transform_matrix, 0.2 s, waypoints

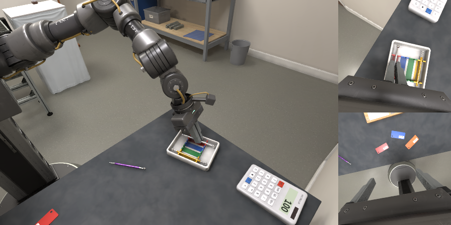R 454 47 210, 0 0 -100, 0 -100 0, 110. L 629 569 25, 39 13 -91, 31 -95 0, 4. Camera 899 231 518, -58 48 -66, 67 74 -5
right matrix: 1.000 0.001 0.000 0.454 0.001 -1.000 0.000 0.047 0.000 0.000 -1.000 0.210; gripper: 0.110
left matrix: 0.868 0.306 0.390 0.629 0.279 -0.952 0.127 0.569 0.410 -0.001 -0.912 0.025; gripper: 0.004

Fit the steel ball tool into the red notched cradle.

left matrix: 0.868 0.306 0.391 0.629 0.279 -0.952 0.127 0.569 0.411 -0.001 -0.912 0.020; gripper: 0.000
